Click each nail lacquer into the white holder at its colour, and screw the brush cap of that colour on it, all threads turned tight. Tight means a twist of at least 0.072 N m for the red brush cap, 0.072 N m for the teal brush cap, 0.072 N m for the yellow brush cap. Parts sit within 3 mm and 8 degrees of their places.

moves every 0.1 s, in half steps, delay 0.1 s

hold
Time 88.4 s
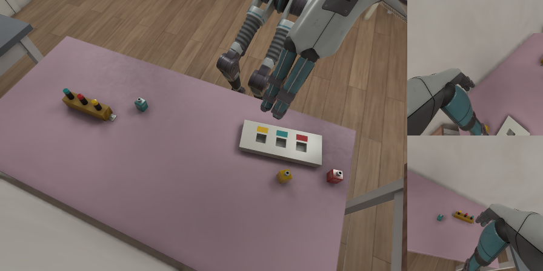C562 R437590424500600500440500420119t521486652i530630654m506630655e400581538 L539580323501600500561499579119t522514652i530370654m506370654e651587353

hold
Li501500500m501500500
Li503500500m502500500
Li503500500m503500500
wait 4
L502504499i501501501
L517518494500496500500t500497501i501507501m500504500
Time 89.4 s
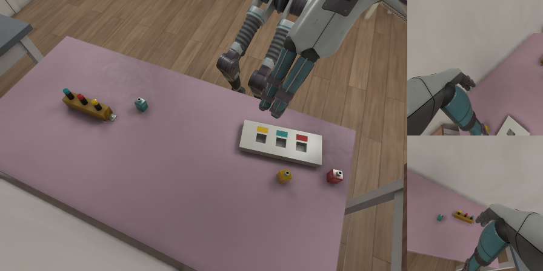C562 R437590424500600500440500420119t521486652i530630654m506630655e400581538 L539580323501600500561499579119t522514652i533371654m509370654e651587353

L536538487499492503500t500493501i500510501m500507500
L556564480499488503500t500490501i500510500m500510500
L573584474500484500500t500490500m500510500
L580592469500482500500t500490500i500506499m500511500
L580592469500482500500t500490500i500507499m500511500
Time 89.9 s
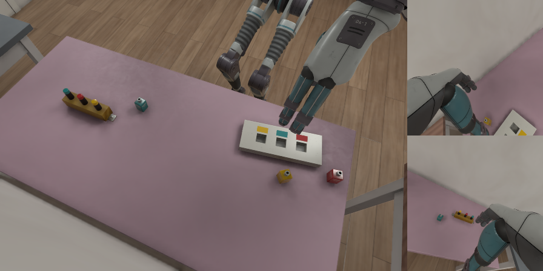C562 R437590424500600500440500420119t521486652i530630654m506630655e400581538 L550592318500600500554500584100t522503653i534384655m509381654e665591360

L579592472500484500500t500490500i500509500m500511500
L579590472500484500500t500489500i500510500m500510500
L578590470500482500500t500496500i500505500m500505500
L578592470500482500500t500496500i500505500m500505500
L579594472500482500500t500496500i500503500
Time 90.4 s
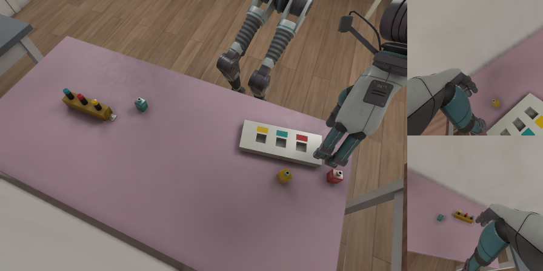C562 R437590424500600500440500420119t521486652i530630654m506630655e400581538 L571617310500600500540500592071t522488653i533397655m509396654e686590376

L577590472500484500500t499501500i501500500m501500500
L566578476500486500500t500493500i500504500m500504500
L553564481500488500500t500499500i500501500m500501500
L535546485498490501500t500496500i500502500m500502500
L520532491t500501500i500499500m500499500
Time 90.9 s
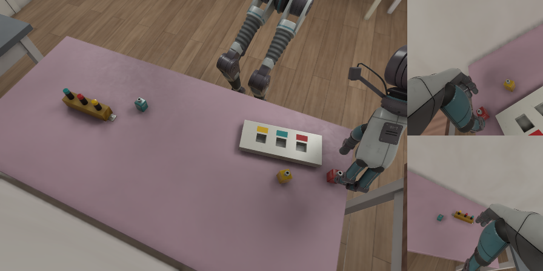C562 R437589424500600500440500420119t521486652i530630654m506630655e400581538 L590639304500600501526499596062t522483653i534401655m509401655e697584388

L509518497
L504508499500498500500
L500502500
hold
hold
